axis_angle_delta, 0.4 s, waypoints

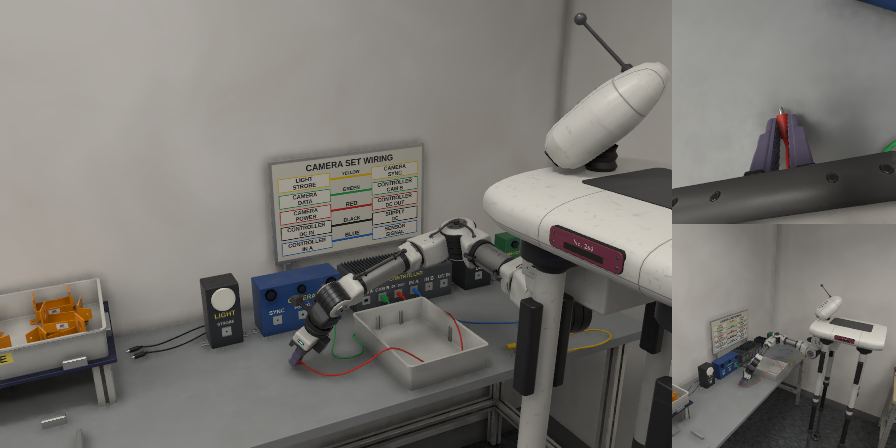R 687 407 27, 42 31 -85, 60 -80 0, 11. Base. Camera -593 829 838, 87 -37 -32, -40 -92 -3

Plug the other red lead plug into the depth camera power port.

position: 3.1 -2.6 5.5; rotation: 0.03 -0.02 -1.00 10.3; gripper: 0.0
base: 0.0 0.0 0.0
